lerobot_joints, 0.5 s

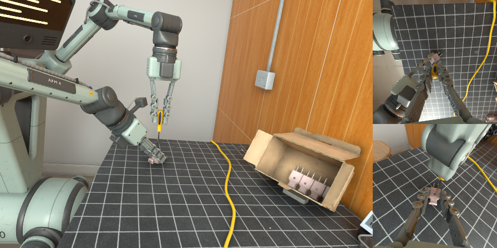R joints -40 120 38 131 77 -29 36, 527 -135 25, 54 46 -71, 65 -76 0, 28. L joints 137 -10 -127 65 -28 81 154, 532 -128 136, 0 0 -100, 98 19 0, 14. Torso joints 157. Camera 524 -764 314, 13 95 -29, 99 -10 10
{"right_j1.pos": -40.4, "right_j2.pos": 120.1, "right_j3.pos": 37.7, "right_j4.pos": 131.4, "right_j5.pos": 77.1, "right_j6.pos": -29.4, "right_j7.pos": 35.6, "right_grip.pos": 24, "left_j1.pos": 136.8, "left_j2.pos": -10.2, "left_j3.pos": -126.7, "left_j4.pos": 64.5, "left_j5.pos": -28.4, "left_j6.pos": 80.9, "left_j7.pos": 154.1, "left_grip.pos": 12, "t1.pos": 157.2}

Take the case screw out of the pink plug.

{"right_j1.pos": -40.8, "right_j2.pos": 120.3, "right_j3.pos": 37.7, "right_j4.pos": 131.3, "right_j5.pos": 76.7, "right_j6.pos": -29.2, "right_j7.pos": 36.0, "right_grip.pos": 0, "left_j1.pos": 129.7, "left_j2.pos": -6.7, "left_j3.pos": -115.5, "left_j4.pos": 63.5, "left_j5.pos": -41.5, "left_j6.pos": 85.9, "left_j7.pos": 94.8, "left_grip.pos": 0, "t1.pos": 158.5}
